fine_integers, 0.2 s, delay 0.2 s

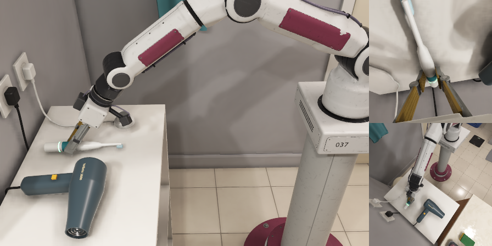R 128 -803 24, 2 -57 -82, 100 3 0, 26. Camera 919 -481 684, -80 0 -60, 1 100 -1
12784,-80275,2427,18405,19018,-5796,2637

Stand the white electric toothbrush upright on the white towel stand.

12781,-80266,4065,19345,17633,-4876,0
